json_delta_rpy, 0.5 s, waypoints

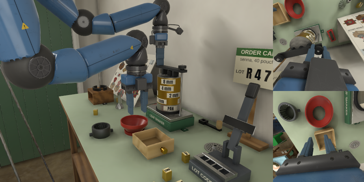R 438 -85 122, 0 -1 -100, 100 -10 0, 38. L 641 79 252, -1 0 -100, 44 90 0, 27. Base. Camera 147 -641 361, 45 85 -27, 88 -47 -2

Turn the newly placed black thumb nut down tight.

{"right": {"position": {"x": 0.1, "y": 0.7, "z": 0.2}}, "left": {"position": {"x": 0.2, "y": 0.2, "z": 0.3}, "rotation": {"roll": -0.1, "pitch": 0.0, "yaw": -30.2}, "grip": 0.00}, "base": {"forward": 0.2, "left": -0.5, "turn_left": 0.0}}
